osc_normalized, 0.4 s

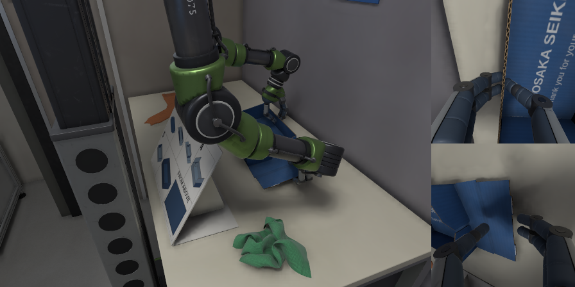R 442 -47 60, 17 45 -88, 2 -89 -45, 44, tips 0 -31 145, 12 30 146, -12 30 147. L 529 248 86, 20 -3 -98, -98 7 -20, 0, tips 0 8 146, 12 -7 145, -12 -7 146. Base. Camera 0 -667 625, 23 81 -53, 95 -30 -4

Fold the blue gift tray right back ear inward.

[-0.009, -0.016, -0.080, 0.132, -0.032, 0.014, 0.28, 0.000, 0.000, 0.000, 0.000, 0.000, 0.000, 0.000, 0.007, 0.000, -0.015, -0.002, 0.028, 0.000, 0.000, 0.000, 1.00, 0.000, 0.000, 0.000, 0.000, 0.000, 0.000, 0.000, 0.000, 0.000, 0.000, 0.000, 0.000]
